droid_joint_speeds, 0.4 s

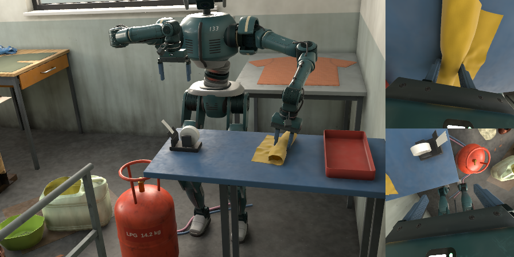R joints 100 20 -83 98 -79 99 -100, 414 -32 268, 0 0 -100, 0 -100 0, 110. L joints 76 61 -95 70 99 -72 0, 489 433 31, -2 -15 -99, -12 -98 15, 42. Torso joints 434. Base. Camera 1977 624 769, -86 -33 -40, -33 94 -7

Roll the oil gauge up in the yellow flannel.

[0.01, 0.00, 0.01, -0.01, 0.01, 0.01, 0.00, 0.00, 0.28, -0.42, -0.71, 0.67, -1.65, -0.53, 1.63, 0.69, -0.005, 0.000, 0.000, 0.000]
